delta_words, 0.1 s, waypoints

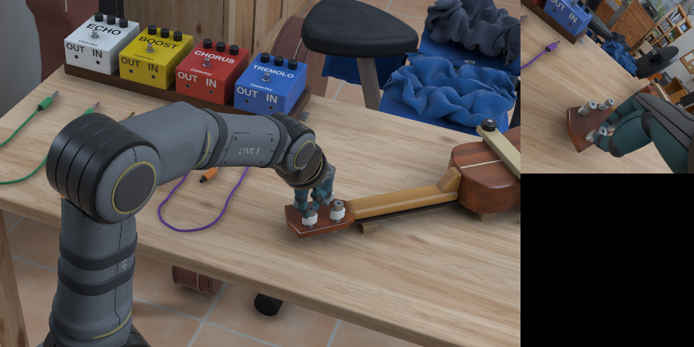R 118 802 916, -1 100 -1, 64 1 77, 3, tips 12 29 103, 13 51 105, 6 38 53. Base. Camera 878, 3 63 78, 100 -5 0

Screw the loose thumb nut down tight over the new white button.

R away 1 cw 29 tipright 1 close 3t501507498i502488496m500499501 B500500500
